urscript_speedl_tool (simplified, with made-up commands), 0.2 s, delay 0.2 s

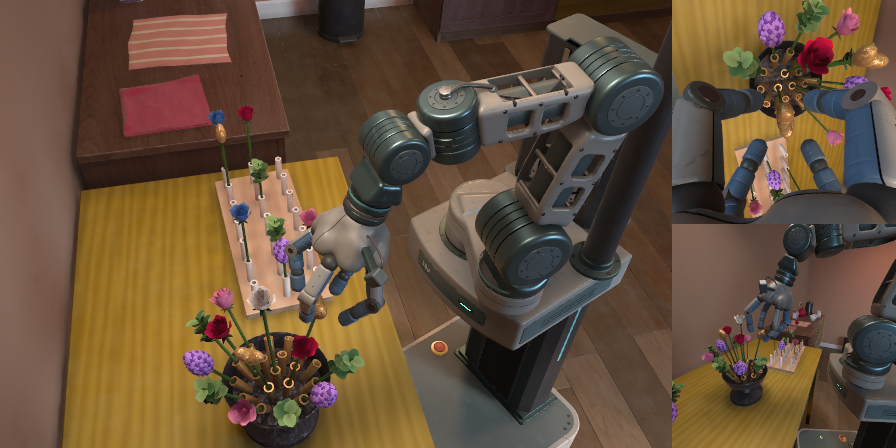R -16 760 600, -33 93 -15, -81 -20 55, 62, tips 0 -41 157, 40 0 157, 0 41 157, -41 0 158. Base. Camera 1847, 0 71 70, 100 0 0

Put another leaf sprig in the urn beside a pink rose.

speedl(in_tool([-0.095, 0.084, -0.086, 0.02, -0.11, -0.01]), a=5)
rq_move(156)
set_thumb([0.000, 0.000, 0.000])
set_index([0.000, 0.000, 0.000])
set_middle([0.000, 0.000, 0.000])
set_ring([0.000, 0.000, 0.000])
set_base([0.000, 0.000, 0.00])
